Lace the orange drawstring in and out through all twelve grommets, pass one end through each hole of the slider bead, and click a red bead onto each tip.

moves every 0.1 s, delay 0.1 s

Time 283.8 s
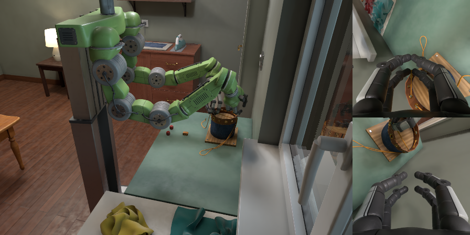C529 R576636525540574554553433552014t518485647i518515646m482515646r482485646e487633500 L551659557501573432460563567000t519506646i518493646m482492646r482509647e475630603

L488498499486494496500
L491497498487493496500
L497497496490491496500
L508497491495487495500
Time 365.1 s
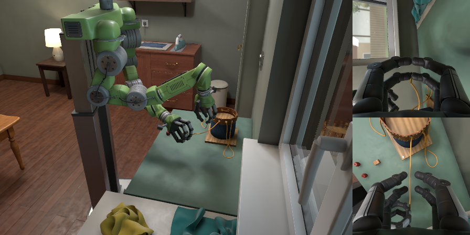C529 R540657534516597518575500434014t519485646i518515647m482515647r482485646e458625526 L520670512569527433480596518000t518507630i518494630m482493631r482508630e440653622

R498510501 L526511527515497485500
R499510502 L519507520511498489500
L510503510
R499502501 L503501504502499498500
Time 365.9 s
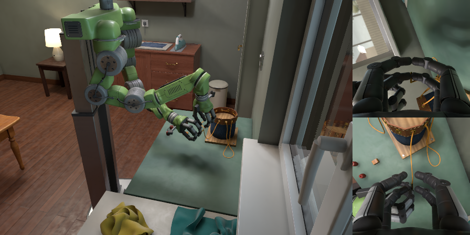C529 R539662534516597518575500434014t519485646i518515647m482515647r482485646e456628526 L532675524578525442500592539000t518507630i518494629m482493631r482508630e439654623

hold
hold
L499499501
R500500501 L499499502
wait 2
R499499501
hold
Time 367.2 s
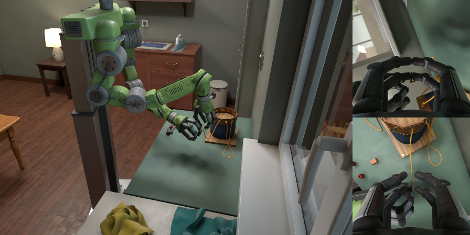C529 R539664534514598516574500433014t519485646i518515647m482515647r482485646e458628526 L532674524578525442500592539000t518507630i518494630m482493631r482508630e439654624

R501509502e503508501 Le500499500
R500508502
hold
hold
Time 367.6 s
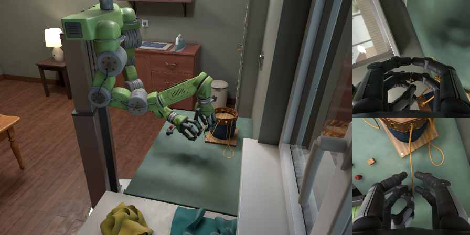C529 R540669535512598514574501432014t519485646i518515647m482515647r482485646e459631527 L532675524578525442500592539000t518507630i518494630m482493631r482508630e439654624

R499500500
hold
Rt500502500i500497500m500497500r500503500
Rt500504500i500495500m500495500r500505500
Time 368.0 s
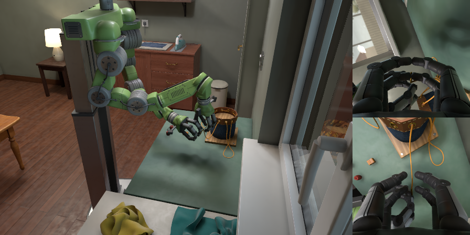C529 R540669535512598514574501432014t519485646i518515647m482515647r482485646e459631527 L532675524578525442500592539000t518507630i518494630m482493631r482508630e439654624

Rt500504500i500495500
Rt500504500i500495500m500495500r500505500
Rt500504500i500495500m500495500r500505500
Rt500504500i500495500m500495500r500505500
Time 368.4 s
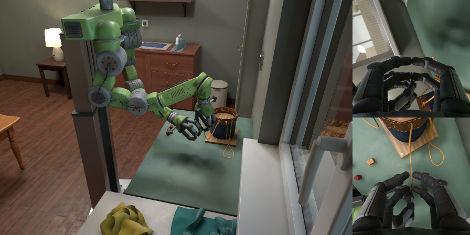C529 R540669535512598514574501432004t519490646i518509647m482510647r482490647e459631527 L532675524578525442500592539000t518507630i518494630m482493631r482508630e439654624

Rt500504501i500495500m500499500r500503500
Rt500504500i500494499m500500499r500500499
Rt500505500i500494499r500500499
Rt500507499i500494499
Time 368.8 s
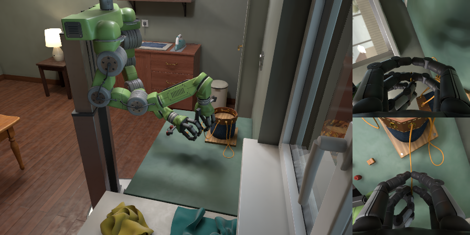C529 R540669535512598514574501432000t519493647i518506648m482510647r482491647e459631527 L532675524578525442500592539000t518507630i518494630m482493630r482508630e439654624

Rt500503498i500496498m500498499r500502499
Rt500506496i500490495m500492497r500508497
Rt500510495i500484492m500487495r500513495
Rt500512495i500482492m500485494r500515494
Ri500483492m500485494
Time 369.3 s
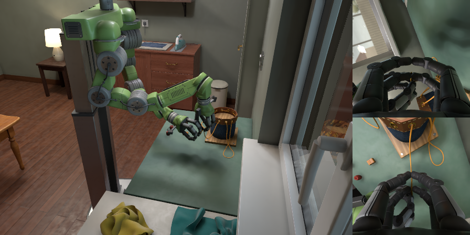C529 R540669535512598514574501432000t519494647i518505647m482509646r482492646e459631527 L532674524578525442500592539000t518507630i518494630m482493631r482508630e439654624

hold
hold
Lt500501500i500499500m500500499r500499499
Lt500505501i500495501m500496500r500503500
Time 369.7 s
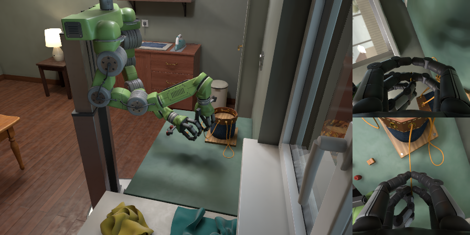C529 R540669535512598514574501432000t519495647i518505648m482509647r482492647e459631527 L532675524578525442500592539000t518507630i518494630m482493631r482508630e439654624

Lt500507501i500492501m500493500r500506500
Lm500493501r500507501
hold
Li500498500r500502500
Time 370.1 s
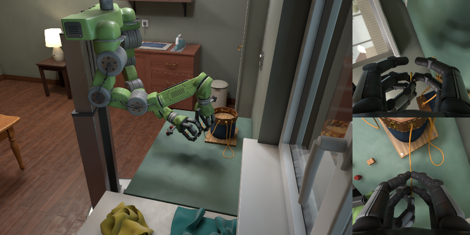C529 R540669535512598514574501432000t519495647i518505648m482509647r482492647e459631527 L532675524578525442500592539012t518514631i518487631m482487631r482514631e439654624

Lm500499500
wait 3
L493499500
L487499500
L482499501
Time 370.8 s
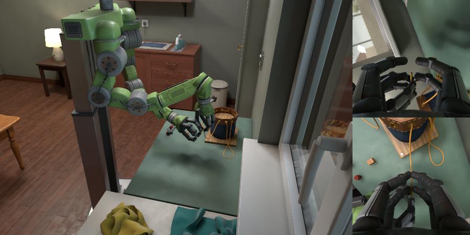C529 R540669535512598514574501432000t519495647i518505648m482509647r482492647e459631527 L531674524578525442500592539013t518515631i518485631m482485631r482515631e439654624

L480500502501500500500
L477500504501500501500
L475500506
L477499506500500500500
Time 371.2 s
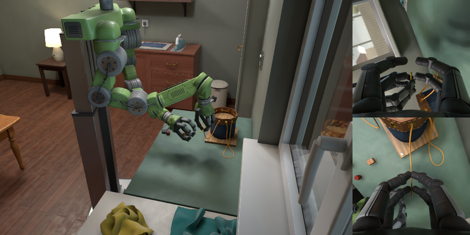C529 R540669535512598514574501432000t519495647i518505648m482509647r482492647e459631527 L523674525577526442499592540013t518515631i518485631m482485631r482515631e436654628

L483499505499500498500
L490499502
hold
hold
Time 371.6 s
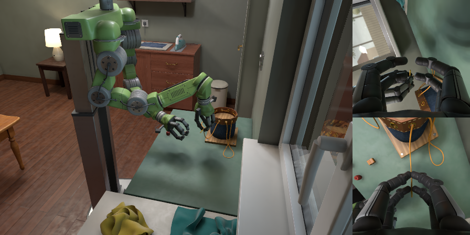C529 R540669535512598514574501432000t519495647i518505648m482509647r482492647e459631527 L516674527578525442500592540013t518515631i518485631m482485631r482515631e434655632

hold
Lt500501501i500498501m500499501r500501501
Lt500511509i500489509m500489509r500511509
Lt500529516i500468517m500468517r500532517
Lt500546515i500451515m500451515r500549515
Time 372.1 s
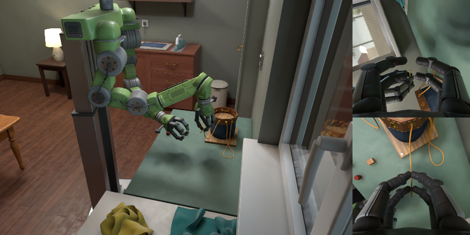C529 R540669535512598514574501432000t519495647i518505648m482509647r482492647e459631527 L516674527578525442500592540019t518517634i518482633m482483633r482517633e435655632

Lt500543507i500454506m500454506r500546506
Lt500528500i500470499m500470499r500530499
Lt500515498
hold
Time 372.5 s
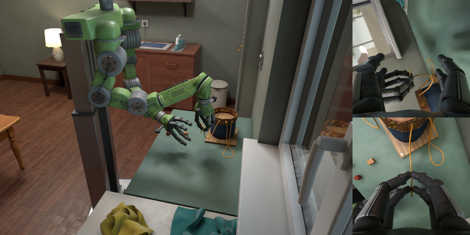C529 R540669535512598514574501432000t519495647i518505648m482509647r482492647e459631527 L516674527578525442500592540121t518567648i518431647m482431648r482569648e435655632

Lt500503499
Lt500491500i500505500m500504500r500495500
Lt500488500i500511500m500510500r500490500
Lt500489500i500512500m500511500r500488500
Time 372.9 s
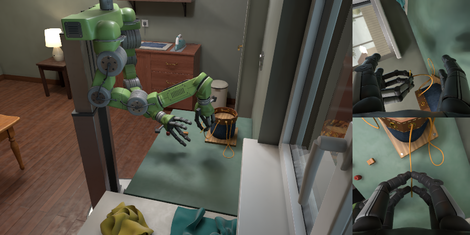C529 R540669535512598514574501432000t519495647i518505648m482509647r482492647e459631527 L516674527578525442501592540126t518572647i518427647m482427647r482572647e435655632

Lt500492499i500511499m500510499r500489499
Li500511500m500510500r500489500
Lt500496500i500512500m500511500r500489500
Lt500495500i500512500m500511500r500488500
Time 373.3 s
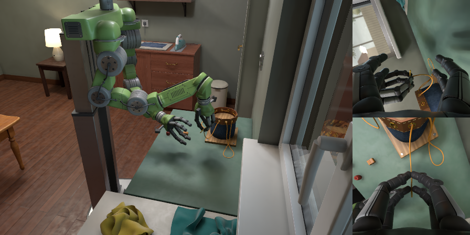C529 R540669535512598514574501432000t519495647i518505648m482509647r482492647e459631527 L516674527578525442500592540099t518558647i518443646m482441647r482557647e435655632

Lt500493500i500512500m500511500r500488500
Lt500492500i500512500m500511500r500488500
Lt500492500i500512500m500511500r500488500
Lt500492500i500512500m500512500r500488500
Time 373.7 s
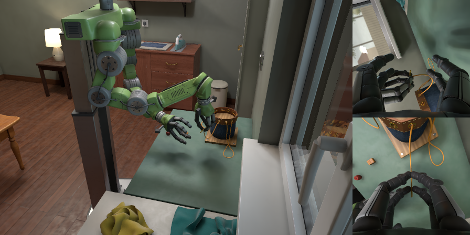C529 R540669535512598514574501432000t519495647i518505648m482509647r482492647e459631527 L516674527578525442500592540078t518551647i518457647m482455647r482543647e435655632

Lt500491500i500512500m500512500r500488500
Lt500491500i500512500m500512500r500488500
Lt500489500i500512500m500512500r500488500
Lt500488500i500512500m500513500r500488500
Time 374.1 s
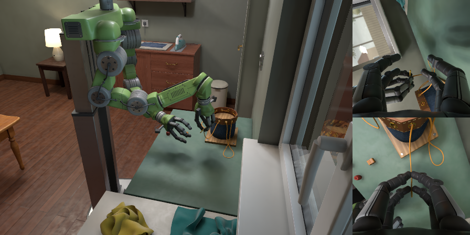C529 R540669535512598514574501432000t519495647i518505648m482509647r482492647e459631527 L516674527578525442500592540056t518542647i518470647m482467647r482531647e435655632

Lt500488500i500512500m500513500r500488500
Lt500488500i500505500m500511500r500494500
Lt500487500i500505500m500506500r500495500
Lt500488500m500504500r500497500
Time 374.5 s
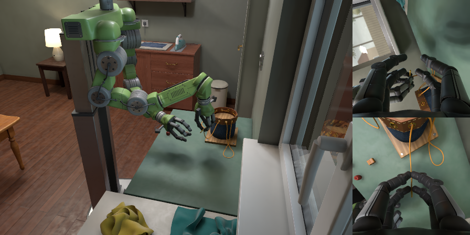C529 R540669535512598514574501432000t519495647i518505648m482509647r482492647e459631527 L516674527578525442500592540025t518525647i518484647m482483647r482516647e435655632

Lt500494498i500512496m500512496r500488496
Lt500498500i500501500m500501500r500499500
Lt500498500m500499500
hold
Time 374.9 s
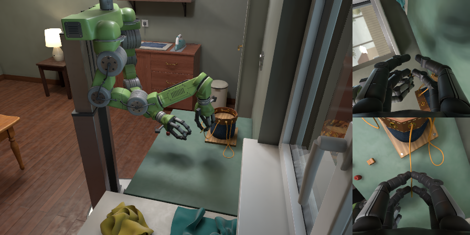C529 R540669535512598514574501432000t519495647i518505648m482509647r482492647e459631527 L516674527578525442500592540008t518515646i518491645m482492645r482509645e435655632

hold
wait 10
R499499500500499500500
R499498498499495499500
R499497497498491499500
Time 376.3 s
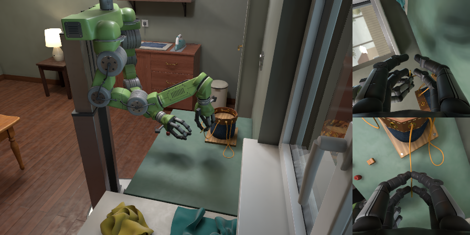C529 R540669535512598514574501433000t519495647i518505648m482509647r482492647e459631527 L516674527578525442500592540010t518513646i518487647m482487647r482513647e435655632

R499497495498489499500
R499497494497487499500 L499499502502501500500
R498496493497484499500 L500497504506503499500
R498496493496481499500 L500494508512505498500
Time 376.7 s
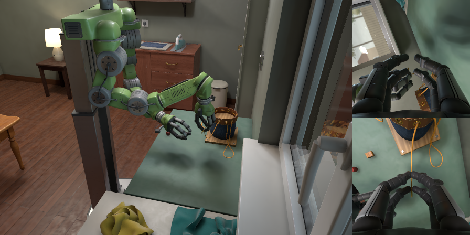C529 R540668533511598513583498445000t519495647i518505648m482509647r482492647e460631527 L516674527577525442501591540010t518513646i518487647m482487647r482513647e434655633

R498496493496479499500 L501491512519508497500
R499496494496478498500 L502489515525511496500
R499495495496477498500 L504487517528514496500
R498496495496477498500 L505487518530517495500
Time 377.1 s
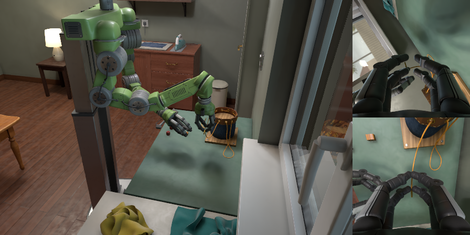C529 R540667530510599511595494471000t519495647i518505648m482509647r482492647e461631526 L517672531572537442509579561010t518513646i518487647m482487647r482513647e433649634

R498496496497477498500 L505487517530519495500e499485494
R499497497497477498500 L506488517528520495500
R499497498497477498500 L508488516527522494500
R499498499497477498500 L511489516526523494500
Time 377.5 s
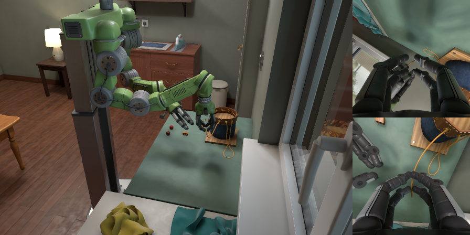C529 R539665528509599509599490504000t519495647i518505648m482509647r482492647e462632526 L519667538561556444532548582010t518513646i518487647m482487647r482513647e432642633

R498498500497477498500e499498500 L512489516526525495500e508495490
R498499501497477498500 L513490516524526495500e519494481
R498499502498477497500 L514491516523526495500e525495480
R498499503498477497500e498500501 L516491516522527496500e528495480
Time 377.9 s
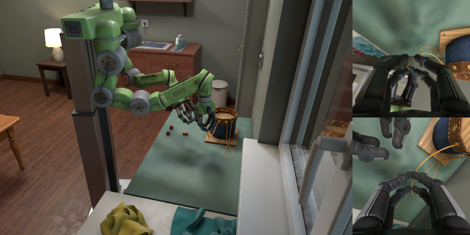C529 R539665528509599508594488533000t519495647i518505648m482509647r482492647e462632526 L523664544549569447559519579010t518513646i518487647m482487647r482513647e437639626

R499499504498477497500 L517492515521528496500
R499499505497477497500 L519492515519529496500e534491481
R498501506497477497500e497502502 L520494515518530497500e537492482
R498500507497478496500 L521493515516531498500e538488483
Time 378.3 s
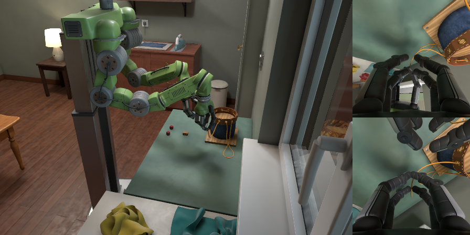C529 R539665529511599509575486565000t519495647i518505648m482509647r482492647e461633526 L530661551532583454588492547010t518513646i518487647m482487647r482513647e449636619

R499500508498478496500 L522494514515532498500e539482485
R498502509498477497500e497504502 L523496514514532499500e541482486
R499501510498477496500e498502502 L525495513512532499500e543479487
R498502511498477496500 L527496513511532500500e544476488
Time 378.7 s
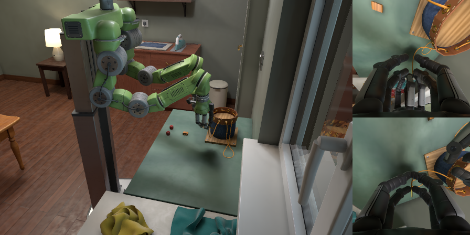C529 R539665533513599509550486586000t519495647i518505648m482509647r482492647e460634527 L539659557515591462599484501010t518513646i518487647m482487647r482513647e465630612

R498502512497477495500 L527497513510533501500e543473488
R499501512497478495500e499506502 L528497512508533502500e546473488
R499502513498478495500 L530498511507534503500
R498503515498478495500 L531498511505533504500
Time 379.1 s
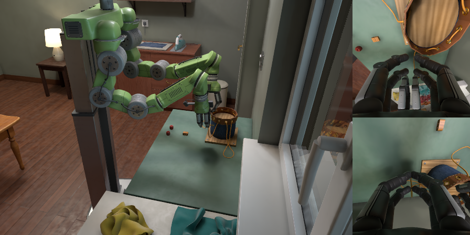C529 R539666537516598510522487597000t519495647i518505648m482509647r482492647e458637528 L549658562499596471590488459010t518513646i518487647m482487647r482513647e483620608

R498504516497477494500 L530498510504531504500
R499504517497478494500 L526500508502526504500
R498503517497479494500 L519506506501519503500
R498503517497479494500e499504502 L510513503501512501500e519501495
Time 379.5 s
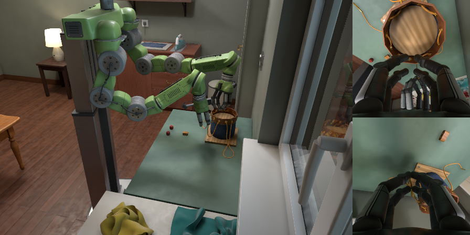C529 R539668543520597512490490599000t519495647i518505648m482509647r482492647e456641529 L561658567481597482563498422010t518513646i518487647m482487647r482513647e502608603

R498504517497480494500 L502520501
R499505516498483494500 L498523500500501499500
R501505514499487496500 L497522500
R504507512499491497500 L498518499
